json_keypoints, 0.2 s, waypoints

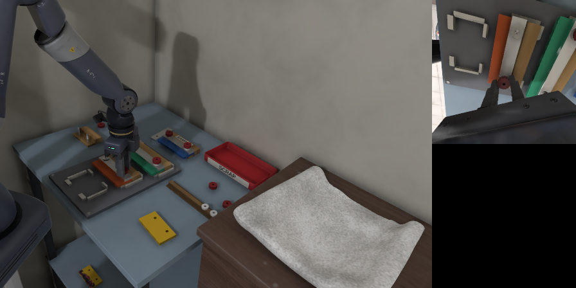R 341 -213 57, 0 0 -100, 100 -7 0, 25. Camera -380 -543 652, 84 9 -53, 17 -98 10
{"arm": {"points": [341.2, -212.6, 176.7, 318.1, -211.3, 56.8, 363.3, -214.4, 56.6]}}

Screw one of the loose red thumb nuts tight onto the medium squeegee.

{"arm": {"points": [341.4, -213.5, 176.2, 332.2, -209.2, 56.2, 350.7, -216.8, 56.2]}}
